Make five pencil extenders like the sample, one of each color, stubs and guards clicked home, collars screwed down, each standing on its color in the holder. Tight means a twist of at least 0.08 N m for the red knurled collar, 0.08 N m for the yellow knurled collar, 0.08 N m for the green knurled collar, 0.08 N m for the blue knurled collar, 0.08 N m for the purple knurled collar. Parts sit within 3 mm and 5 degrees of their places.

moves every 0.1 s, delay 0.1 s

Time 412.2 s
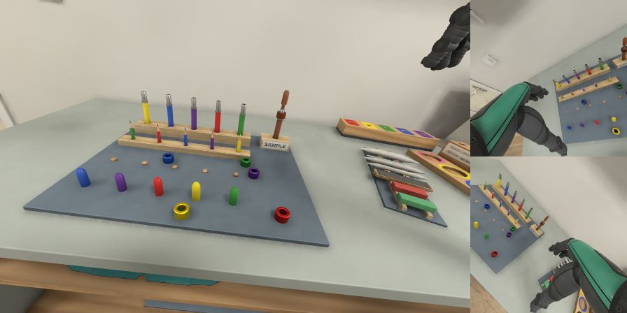C531 R558497294499600500480500598096t515488623i521606624m504606625r487607622l472604602e616513253 L457483308500600500520500402096t515512623i521394624m504394625r487393622l472396602e414494248 E487504

hold
E509502
E530506
E550510
E555511
E540508
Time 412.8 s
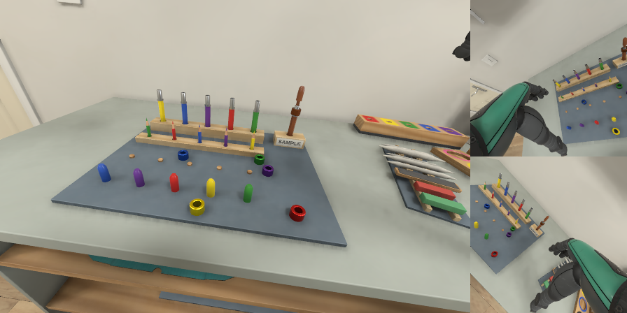C533 R566496287500600500491500600096t515488623i521606624m504606625r487607622l472604602e618513240 L467482312500600500509500400096t515512623i521394624m504394625r487393622l472396602e417493257 E494506

hold
hold
hold
hold
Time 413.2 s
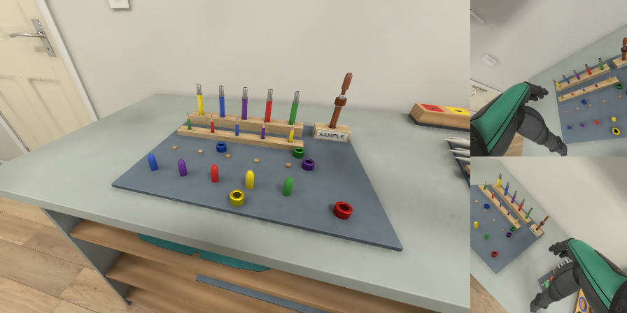C534 R571495280500600500501500600096t515488623i521606624m504606625r487607622l472604602e619512229 L475482315500600500499500400096t515512623i521394624m504394625r487393622l472396602e421492265 E500507

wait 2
E503500
E521500
E552500
E585500
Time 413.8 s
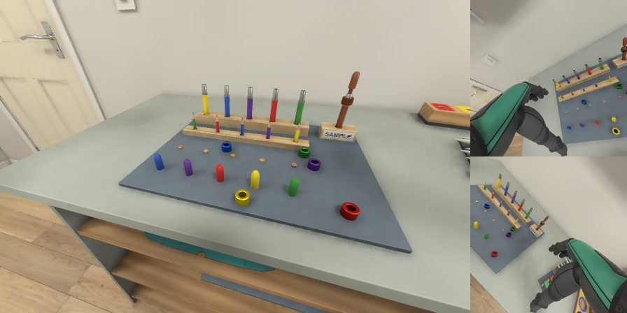C534 R575495275500600500507500600096t515488623i521606624m504606625r487607622l472604602e619512221 L481482316500600500493500400096t515512623i521394624m504394625r487393622l472396602e424492270 E504507

E606500
E608500
E589500
E556500
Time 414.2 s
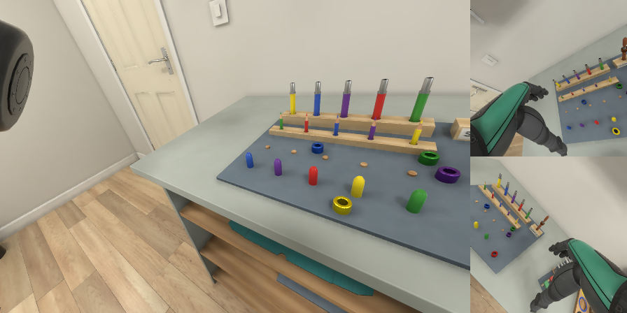C530 R588496242500600501545500590096t515488623i521606624m504606625r487607622l472604602e608513175 L517482315500600500456500410096t515512623i521394624m504394625r487393622l472396602e446493294 E529507

hold
hold
hold
hold
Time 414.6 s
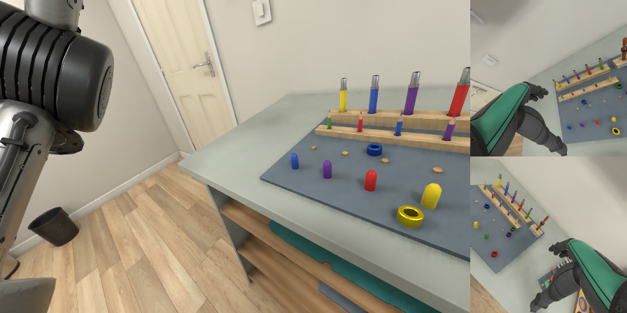C529 R589496234500600501552500585096t515488623i521606624m504606625r487607622l472604602e603513165 L525483313500600500448500415096t515512623i521394624m504394625r487393622l472396602e453494299 E534507

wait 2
E498500
E482500
E455500
E421500
E390500
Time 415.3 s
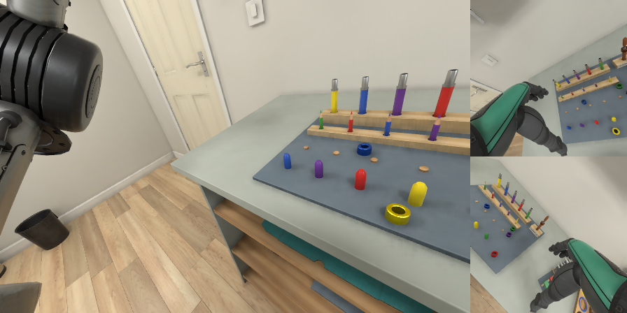C530 R588496242500600501544500590096t515488623i521606624m504606625r487607622l472604602e609513175 L517482315500600500456500410096t515512623i521394624m504394625r487393622l472396602e446493294 E529507

E365500
E351500
E349500
E360500
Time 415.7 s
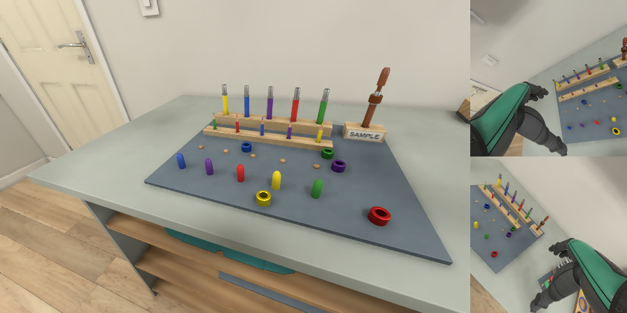C534 R568495284500600500495500600096t515488623i521606624m504606625r487607622l472604602e619512235 L470482313500600500505500400096t515512623i521394624m504394625r487393622l472396602e419493261 E497507

E382500
E413500
E448500
hold
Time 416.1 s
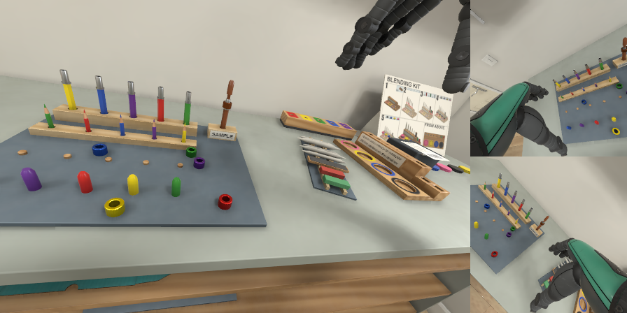C530 R536497309499600500453500588096t515488623i521606624m504606625r487607622l472604602e603514286 L435484293500600500547500412096t515512623i521394624m504394625r487393622l472396602e411495224 E469507

hold
hold
hold
hold
hold
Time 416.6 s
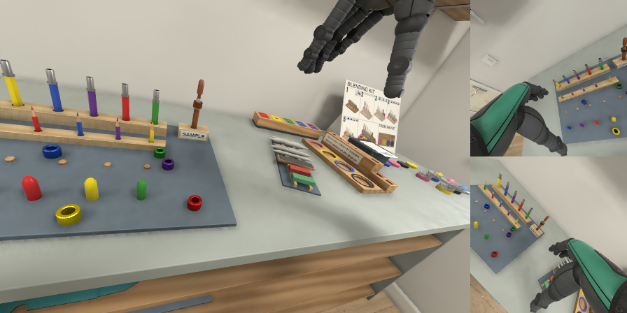C529 R532498311499600500449500586096t515488623i521606624m504606625r487607622l472604602e599514291 L432484290500600500551500414096t515512623i521394624m504394625r487393622l472396602e411495219 E466507

R500499499 L500498499
R501494498e501495498 L501493498e501495499
R502486497501500500500e502487496 L502485497501500500500e503487497
R502478496501500501500e502480496 L503477496501500501500e505480496
R502473496501500501500e500477498 L503473496501500501500e506478498
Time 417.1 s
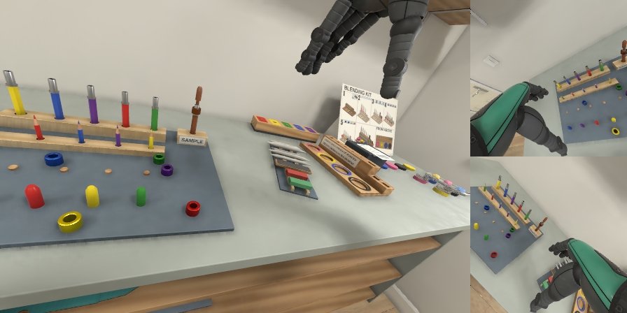C527 R530498312499600501448499585096t515488623i521606624m504606625r487607622l472604602e598516294 L430484291500600501552501415096t515512623i521394624m504394625r487393622l472396602e411496220 E466507

R501470498e497474499 L502470498e509475499
R500474500e498476499 L500474499e508478500
R500479501e500478497 L499479500e506481499
R500482500e502480496 L499482501e504482498
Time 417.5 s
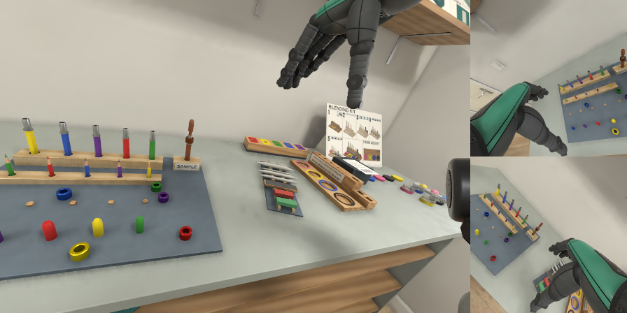C524 R525502319498600501447498584096t515488623i521606624m504606625r487607622l472604602e592520301 L426488296499600501553501415096t515512623i521394624m504394625r487393622l472396602e411501225 E466507

R500481500e502480496 L500482500e504482499
R500478500e501477496 L500478500e506480499
R500477500e500477497 L500478500e507480500
R499479500e500478497 L500479501e507481500
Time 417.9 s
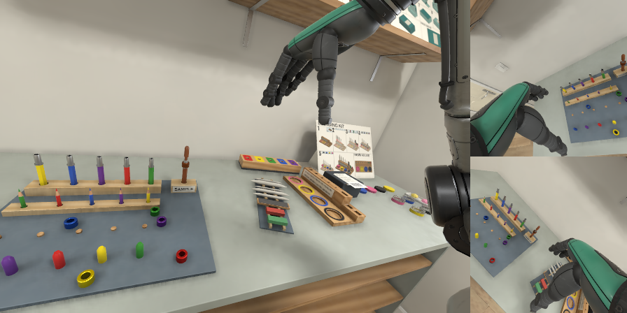C521 R521507326498600501446498584096t515488623i521606624m504606625r487607622l472604602e588525307 L421492301499600501554501416096t515512623i521394624m504394625r487393622l472396602e410507230 E466507

R499480501e500478496 L499481502e507481500
R499483501500500499500e500481497 L499484502e506484500
R499484502e498483498 L498485502499500499500e506486501
R499486502e501484497 L498487502e504485500
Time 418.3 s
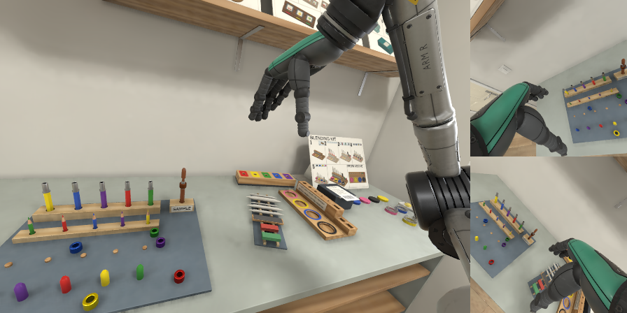C518 R516511332499600501445499584096t515488623i521606624m504606625r487607622l472604602e584528311 L417497307500600501555501417096t515512623i521394624m504394625r487393622l472396602e409511235 E466507

R499492502499500500500e502489497 L499493502e501489498
R499499501e500497500 L499499501e500498501
L499502501e500502502
hold
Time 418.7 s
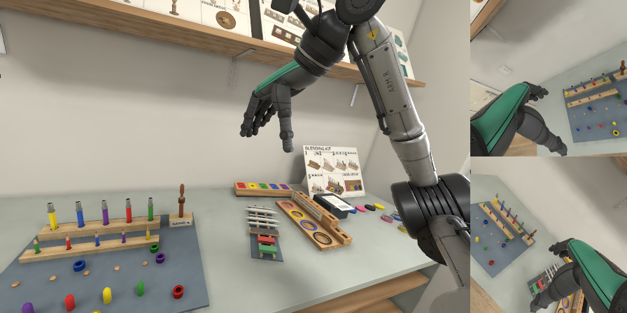C517 R513516335499600500445500583096t515488623i521606624m504606625r487607622l472604602e582532314 L415502310500600500555500417096t515512623i521394624m504394625r487393622l472396602e408516237 E466507

hold
L501497499500500500500
L498497493500499500500
L486495478500496500500e485494479
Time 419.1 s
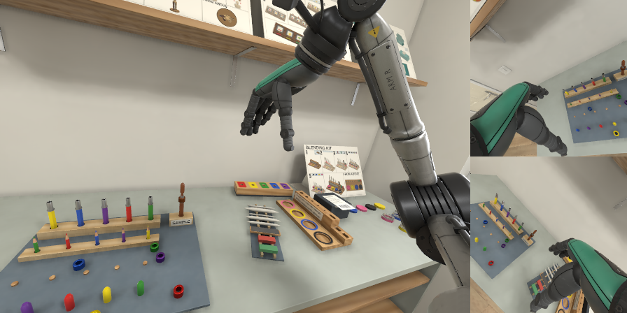C517 R514515335499600500445500583096t515488623i521606624m504606625r487607622l472604602e582532314 L414502309500600500556500417096t515512623i521394624m504394625r487393622l472396602e408516236 E466507

L475492465500493500500e477488463
L470490457500492500500e477486456
L470491456500492500500e480490456
L471491457500492500500e484491458
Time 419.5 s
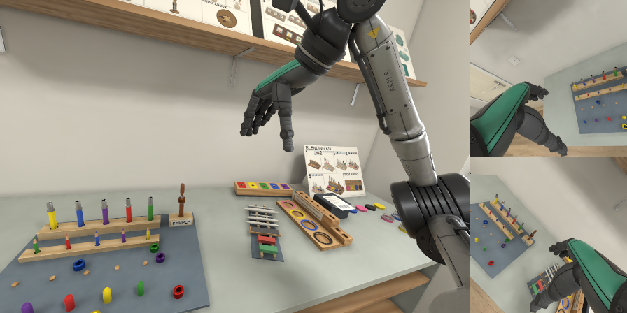C517 R514515335499600500445500583096t515488623i521606624m504606625r487607622l472604602e582532314 L403499293500600500564500423096t515512623i521394624m504394625r487393622l472396602e398511220 E466507

L472491458500492500500e487493459
L472491458500492500500e491492460
L471491457500492500500e493494460
L471491457500492500500e496494462
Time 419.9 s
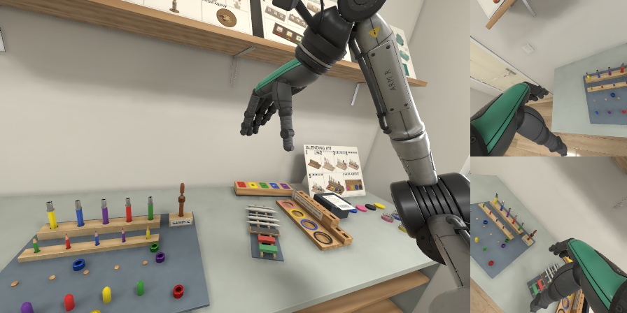C517 R514515335499600500445500583096t515488623i521606624m504606625r487607622l472604602e582532314 L391496275500600501573500432096t515512623i521394624m504394625r487393622l472396602e394508202 E466507

L475492462499493500500e498496468
L486495478499495500500e500497482
L496498494
L500500501
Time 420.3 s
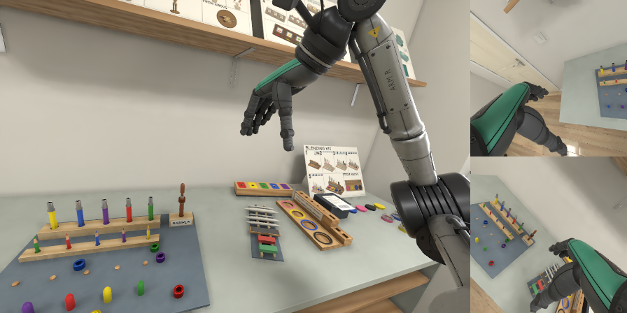C517 R514515335499600500445500583096t515488623i521606624m504606625r487607622l472604602e582532314 L384494265501600500578500437096t515512623i521394624m504394625r487393622l472396602e393507194 E466507

hold
hold
R499499499
R497500499499501502500
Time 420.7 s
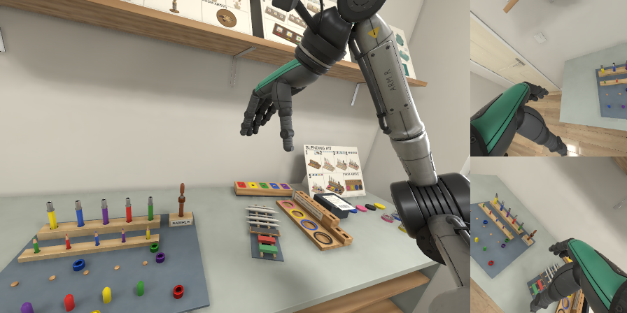C517 R513515335499600500445500583096t515488623i521606624m504606625r487607622l472604602e582532314 L384494266500600500578499437096t515512623i521394624m504394625r487393622l472396602e393507194 E466507

R495501498498502504500
R493503498497503505500
R490503497496503507500
R487504495495504509500
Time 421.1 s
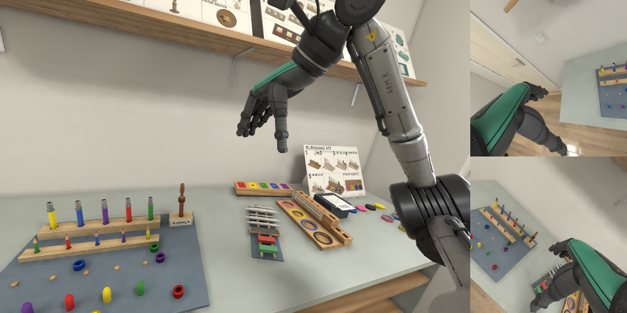C517 R510516334492600496448499585096t515488623i521606624m504606625r487607622l472604602e582533314 L384494266500600500578500437096t515512623i521394624m504394625r487393622l472396602e393507194 E466507

R484504494494505511500
R482505493492506512500e504503499
R481505491490507513500e506502497
R480505490488508515500e506504497
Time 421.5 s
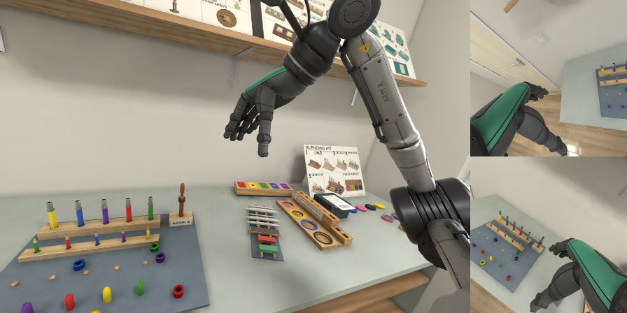C517 R502518331475596486455501590096t515488623i521606624m504606625r487607622l472604602e584535313 L384494266500600500578499437096t515512623i521394624m504394625r487393622l472396602e393507194 E466507

R478505488486509516500e507505497
R477506486483509517500
R476505484481510518500
R476504483478511518500
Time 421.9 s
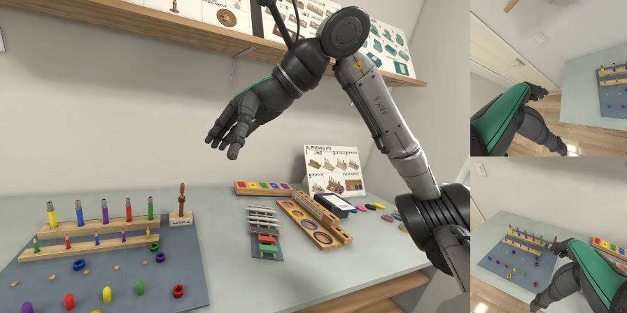C517 R491520324450581470466513593096t515488623i521606624m504606625r487607622l472604602e586537312 L384494265500600500578500437096t515512623i521394624m504394625r487393622l472396602e393507194 E466507

R476503482475511518500e507505496
R477502480471512518500e508505495
R478501479468513517500e509505495
R479500479465513517500
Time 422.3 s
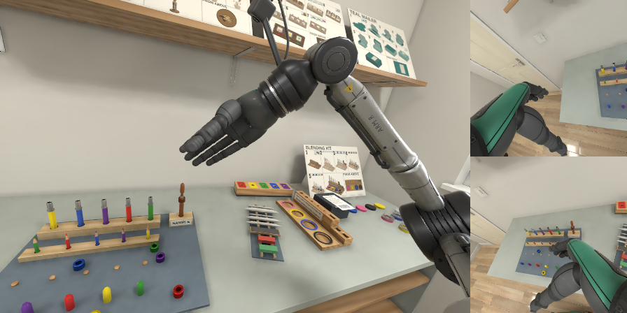C517 R480520316426549454475543587096t515488623i521606624m504606625r487607622l472604602e589539311 L384494265500600500578500437096t515512623i521394624m504394625r487393622l472396602e393507194 E466507

R481500480462513516500
R483499481458513515500
R484497481454513513500
R486496482451512512500
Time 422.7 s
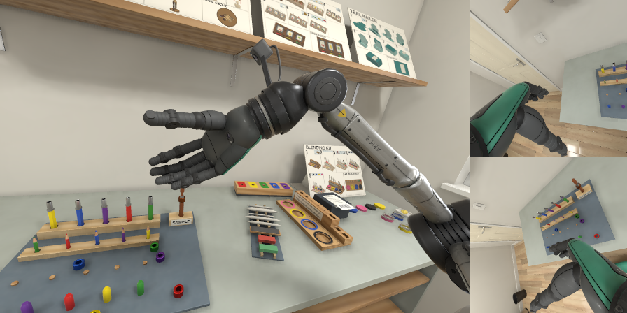C517 R472518307411502454475581552096t515488623i521606624m504606625r487607622l472604602e592542308 L384494265500600500578500437096t515512623i521394624m504394625r487393622l472396602e393507194 E466507

R487494485447512512500
R488492489443511511500
R489489493439509511500
R490485499434508511500
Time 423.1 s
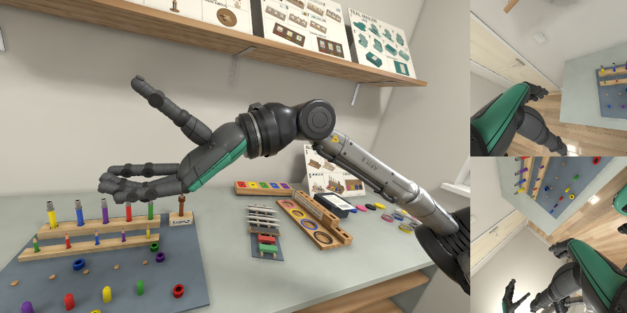C517 R466513303409461486463591482096t515488623i521606624m504606625r487607622l472604602e595544307 L384494265500600500578500437096t515512623i521394624m504394625r487393622l472396602e393507194 E466507

R490480507430507513500e501501499
R492474516429505516500e499501501
R495469525433505519500
R498469534438505520500
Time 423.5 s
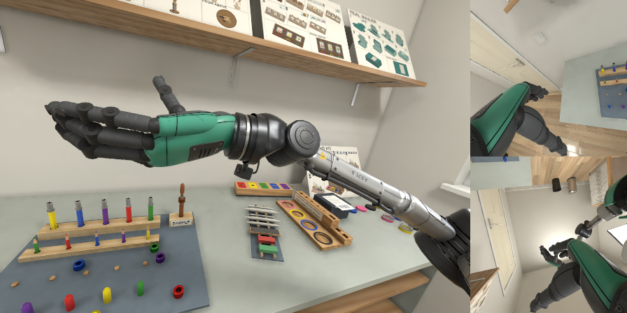C517 R463503312420455540446526420096t515488623i521606624m504606625r487607622l472604602e594545307 L384494266500600500578500437096t515512623i521394624m504394625r487393622l472396602e393507194 E466507

R501469541444507522500
R504473544450509521500
R507479545455512519500e486500510
R509486544459514516500e484501511
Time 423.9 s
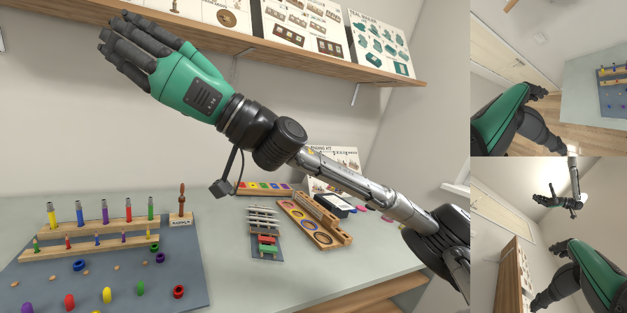C517 R466492331437478575441451436096t515488623i521606624m504606625r487607622l472604602e590545311 L384494266500600500578500437096t515512623i521394624m504394625r487393622l472396602e393507194 E466507

R510495541462515512500
R510504535465515507500
R510512528467515503500
R509519521468514500500
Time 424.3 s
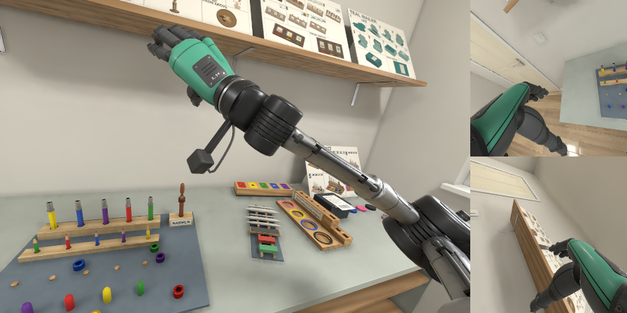C517 R470495347455517588440422484096t515488623i521606624m504606625r487607622l472604602e584543314 L384494266500600500578500437096t515512623i521394624m504394625r487393622l472396602e393507194 E466507

R508525514469512497500
R508529508470511494500
R508531502470510492500
R508532497470509492500
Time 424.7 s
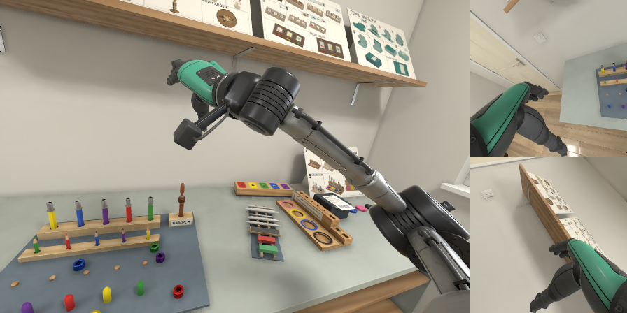C517 R474509351471557577436429529096t515488623i521606624m504606625r487607622l472604602e578540317 L384494266500600500578500437096t515512623i521394624m504394625r487393622l472396602e393507194 E466507

R508533494471508493500
R509532492471508493500
R509530490472508493500
R508527489473508494500
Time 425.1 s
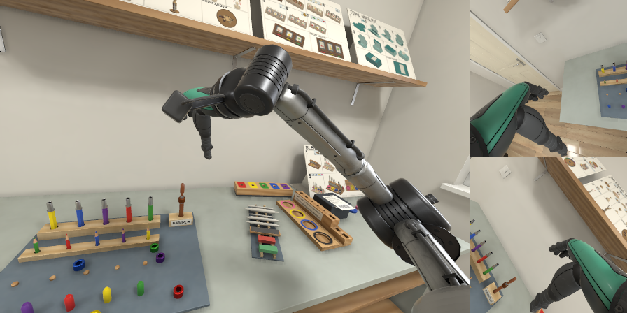C517 R478524346486586548435455561096t515488623i521606624m504606625r487607622l472604602e573539319 L384494266500600500578500437096t515512623i521394624m504394625r487393622l472396602e393507194 E466507

R507524489475508495500
R507521489477507496500
R507518489479506496500e488505504
R506514490482506496500e488505504
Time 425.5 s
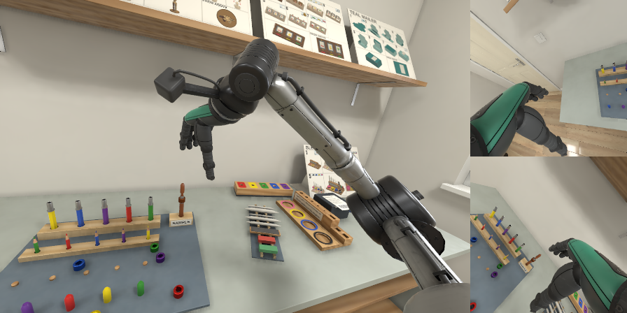C517 R482534340495598517440483578096t515488623i521606624m504606625r487607622l472604602e569540321 L384494265500600500578500437096t515512623i521394624m504394625r487393622l472396602e393507194 E466507

R504510492486505496500
R503507493490503497500
R503505495493502498500
R502502497
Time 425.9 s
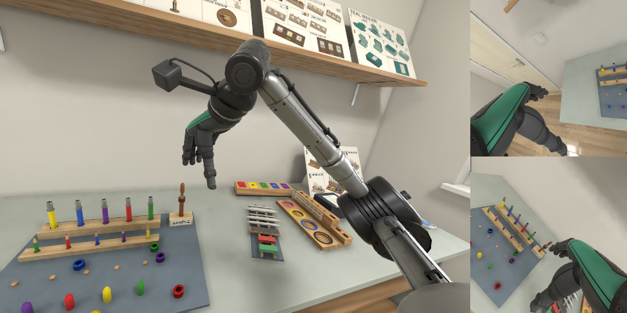C517 R483538337500600501444499583096t515488623i521606624m504606625r487607622l472604602e566541321 L384494265500600500578500437096t515512623i521394624m504394625r487393622l472396602e393507194 E466507

hold
R500500500500500500500
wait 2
R500499500 B501499502
B504495511
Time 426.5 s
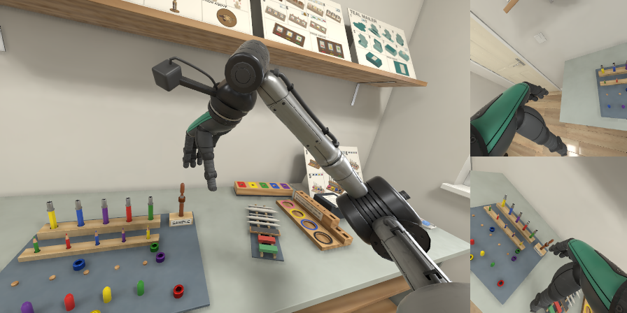C517 R483538337500600500444500583096t515488623i521606624m504606625r487607622l472604602e566541322 L384494265500600500578500437096t515512623i521394624m504394625r487393622l472396602e393507194 E466507

B510489526
B516482541
B522477554
B526473564
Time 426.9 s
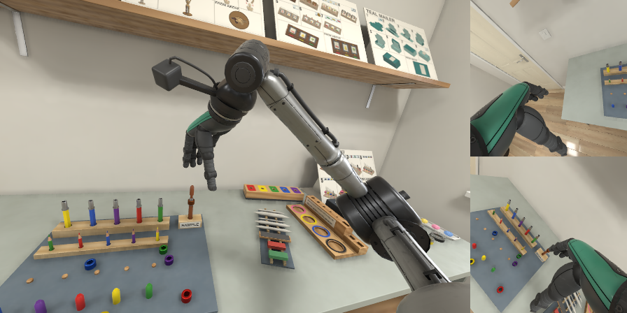C517 R483538337500600500444500583096t515488623i521606624m504606625r487607622l472604602e564541325 L384494265500600500578500437096t515512623i521394624m504394625r487393622l472396602e394507194 E466507

B528471570
B528470572
B527471569
B525474561
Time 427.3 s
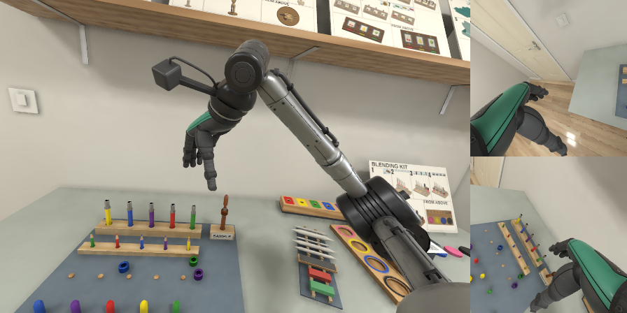C517 R483538337500600500444500583096t515488623i521606624m504606625r487607622l472604602e564540324 L384494265500600500578500437096t515512623i521394624m504394625r487393622l472396602e394507193 E466507

B520479549
B514485536
B507492520
hold
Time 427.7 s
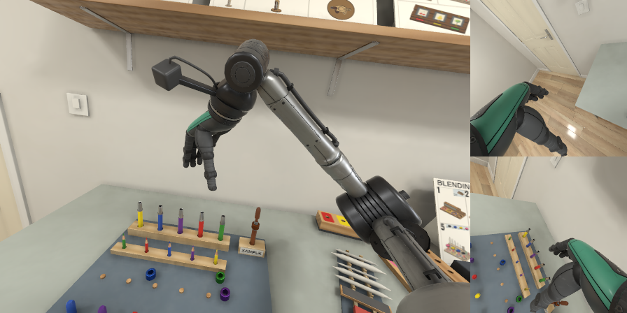C517 R483538337500600500444500583096t515488623i521606624m504606625r487607622l472604602e566540321 L384494266500600500578499437096t515512623i521394624m504394625r487393622l472396602e393507193 E466507

hold
hold
hold
hold
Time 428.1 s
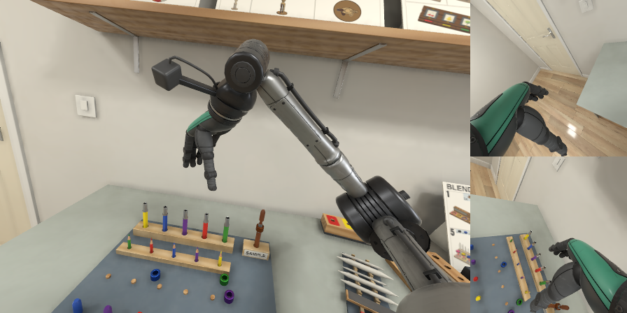C517 R483538337500600500444500583096t515488623i521606624m504606625r487607622l472604602e566541322 L384494265500600500578500437096t515512623i521394624m504394625r487393622l472396602e393507194 E466507

hold
hold
hold
E501510
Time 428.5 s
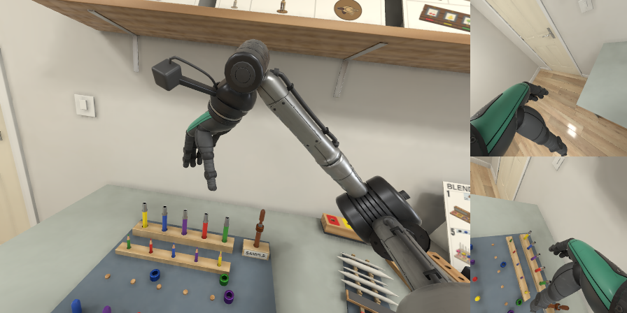C517 R483538337500600500444500583096t515488623i521606624m504606625r487607622l472604602e566541321 L384494265500600500578500437096t515512623i521394624m504394625r487393622l472396602e393507194 E466507

E503535
E504567
E506595
E506605
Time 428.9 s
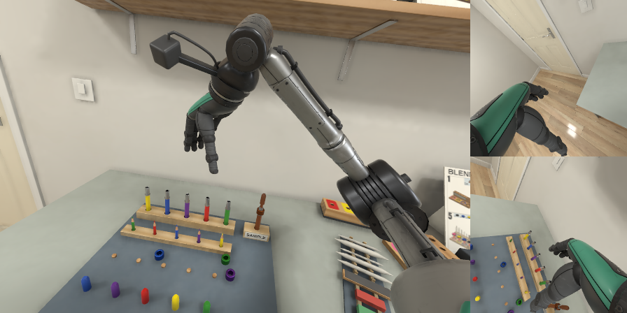C526 R484534337500600500445500584096t515488623i521606624m504606625r487607622l472604602e567537321 L384490267500600500577500436096t515512623i521394624m504394625r487393622l472396602e392503196 E466516

E506595
E504565
hold
hold
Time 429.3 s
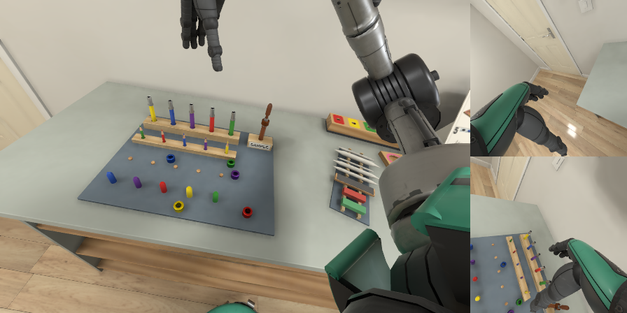C547 R486526340500600500447500585096t515488623i521606624m504606625r487607622l472604602e568528322 L384482273500600500575500434096t515512623i521394624m504394625r487393622l472396602e391495201 E467538

hold
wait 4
Ri499500500m500496500
Ri498500500m500476497r500484501l500495503
Ri496500500m501449480r500456492l502471507
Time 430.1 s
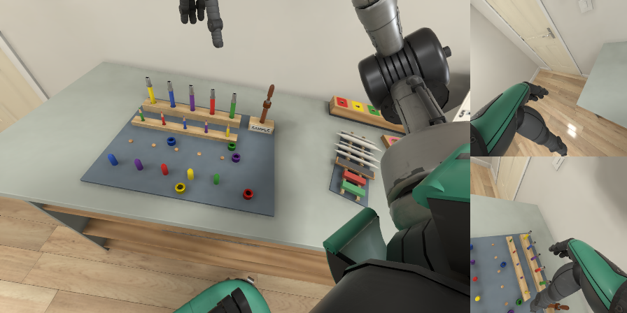C549 R486525341500600500448500585096t515488623i521606624m504604625r487607622l472604602e568528322 L384481273500600500575500434096t515512623i521394624m504394625r487393622l472396602e390494202 E468539

Ri495500500m502444456r502437465l507442492
Rm502464456r503451448l507440463
Rm501487472r502477457l504465452
Rm501497491
